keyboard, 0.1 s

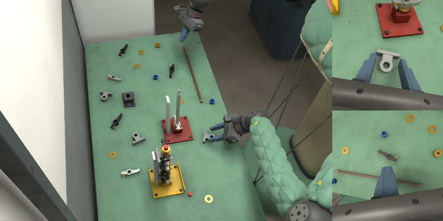R 72 1041 1123, -36 90 -23, -52 0 85, 0. L 192 1178 711, -71 70 13, 19 0 98, 44. Base. Camera 1981, 0 82 58, 100 0 0

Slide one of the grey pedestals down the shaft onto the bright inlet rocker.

L> f4 w1
